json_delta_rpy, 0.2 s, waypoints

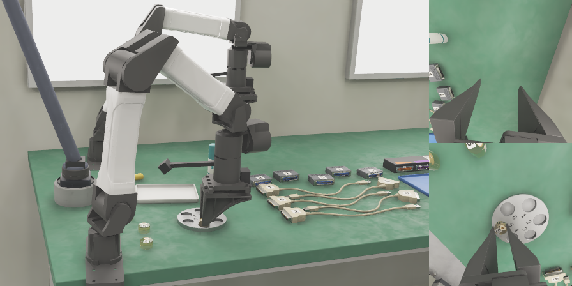R 276 -188 25, 0 0 -100, 4 100 0, 24. L 398 295 126, 1 0 -100, 1 100 0, 75. Camera 44 -1419 583, 19 94 -29, 98 -18 5

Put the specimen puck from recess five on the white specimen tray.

{"right": {"position": {"x": -0.1, "y": 0.0, "z": 2.0}, "rotation": {"roll": -0.1, "pitch": 0.2, "yaw": 0.0}, "grip": 0.18}, "left": {"position": {"x": 0.0, "y": -0.1, "z": 0.0}}}
